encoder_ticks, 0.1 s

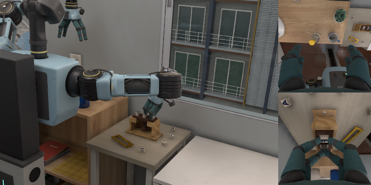R joints 100 68 -108 99 -69 70 26, 475 -274 117, 1 36 -93, -100 2 0, 13, tips 18 -15 130, 19 14 130, -19 6 128, -19 -6 128. L joints 141 31 -104 82 -49 109 -37, 422 140 445, 0 0 -100, 0 -100 0, 112, tips 19 66 131, 19 -66 131, -19 -66 131, -19 66 131. Torso joints 672. Base. Camera -893 -943 753, 83 44 -33, 48 -88 4
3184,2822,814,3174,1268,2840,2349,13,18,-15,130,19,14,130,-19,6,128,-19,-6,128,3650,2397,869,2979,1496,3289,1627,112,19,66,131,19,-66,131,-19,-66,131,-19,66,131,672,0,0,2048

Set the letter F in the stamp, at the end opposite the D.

3183,2821,814,3174,1268,2839,2349,0,18,-12,129,19,9,128,-19,3,127,-19,-3,127,3649,2396,868,2976,1495,3290,1626,112,19,66,131,19,-66,131,-19,-66,131,-19,66,131,672,0,0,2048
